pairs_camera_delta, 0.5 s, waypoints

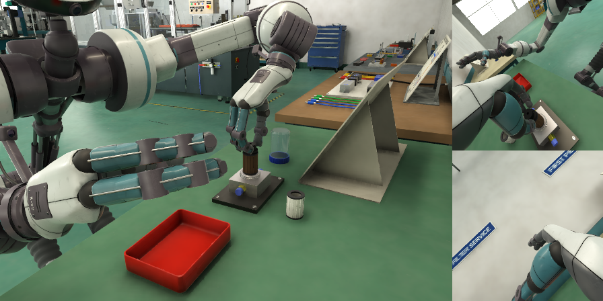R -46 8 366, 92 -21 33, 33 -7 -94, 119, tips 21 -13 152, 30 130 154, 6 130 155. L 57 -20 768, 2 93 37, 68 -28 68, 27, tips 22 -34 153, 34 -83 154, 9 -81 154. Camera 393, -2 -93 -37

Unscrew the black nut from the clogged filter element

R: position x=+0 y=+1 z=-1 rotation rx=+0.0 ry=-0.1 rz=-0.1 | L: position x=-1 y=+0 z=-1 rotation rx=+0.4 ry=+4.9 rz=+2.8 grip=-22 thumb thumb_x=+0 thumb_y=-10 thumb_z=-2 index index_x=-1 index_y=+6 index_z=+0 middle middle_x=+0 middle_y=+5 middle_z=-1
